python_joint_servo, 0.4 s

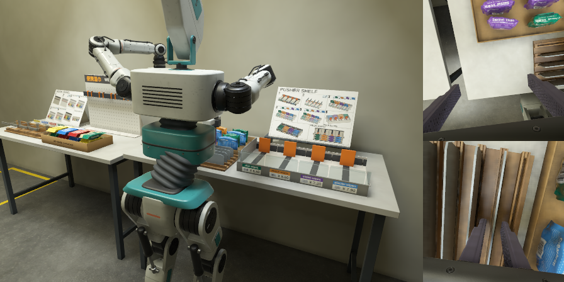R joints 102 5 -117 96 -80 64 -3, 395 19 54, 0 0 -100, 100 -2 0, 28. L joints -23 125 36 107 123 -87 34, 396 333 291, 0 0 -100, 0 -100 0, 128. Torso joints 362. Base. Camera -873 -568 531, 87 40 -30, 43 -90 2
right.servo_j([1.781, 0.083, -2.035, 1.672, -1.388, 1.115, -0.054])
right.gripper.move(0.028)
left.servo_j([-0.402, 2.183, 0.620, 1.876, 2.142, -1.525, 0.601])
left.gripper.move(0.128)
torso.move(0.362)
base.move(0.000, 0.000, 0.000)

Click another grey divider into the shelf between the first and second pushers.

right.servo_j([1.778, 0.078, -2.046, 1.671, -1.393, 1.103, -0.051])
right.gripper.move(0.000)
left.servo_j([-0.401, 2.184, 0.620, 1.875, 2.143, -1.526, 0.601])
